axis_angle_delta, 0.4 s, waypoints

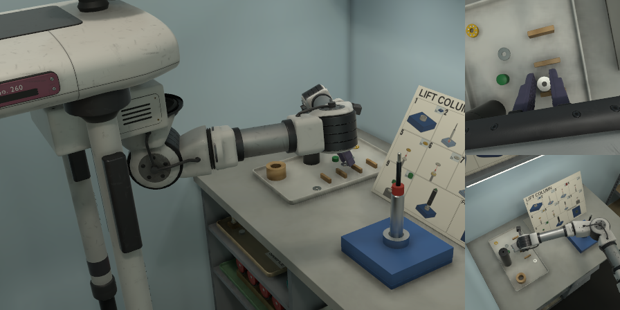R 855 186 43, 43 -1 -90, -4 -100 0, 22. Base. Camera -106 -1036 819, 40 81 -43, 87 -48 -8

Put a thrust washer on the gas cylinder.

position: -4.9 -10.7 10.9; rotation: 0.28 0.51 -0.81 0.6; gripper: 1.8
base: 0.0 0.0 0.0
